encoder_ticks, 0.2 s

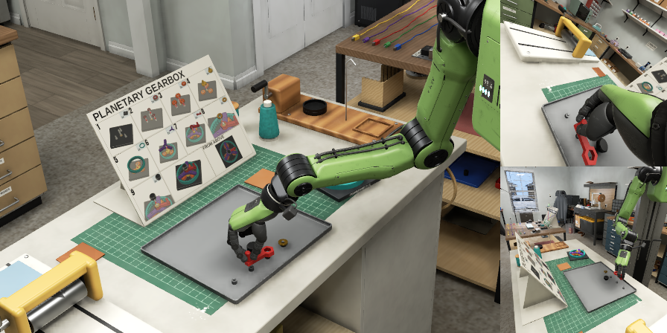R joints -4 20 98 -62 34, 464 -318 64, 0 0 -100, 89 -46 0, 3, tips 15 39 124, 24 56 125, 6 57 125, -10 42 56. Torso joints 907. Base. Camera 782 934 1060, -22 -83 -52, -95 29 -6
2007,2275,3158,1344,2440,3,15,39,124,24,56,125,6,57,125,-10,42,56,907,0,0,2048

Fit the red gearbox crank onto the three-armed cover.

2009,2281,3190,1305,2453,0,16,51,120,23,51,124,6,52,123,-10,42,56,907,0,0,2048
